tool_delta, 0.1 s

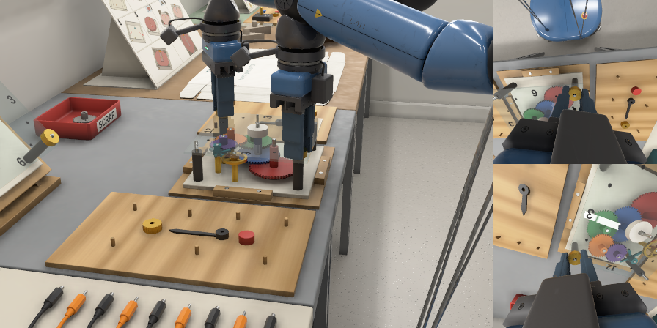R -46 356 1058, 0 100 0, 28 0 -96, 23. L 72 357 866, 0 100 0, -48 0 -88, 23. Base. Camera 440, -1 40 91, 100 1 0

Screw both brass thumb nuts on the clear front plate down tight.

R500500500500500504510 L500500499500500504511 B500500500
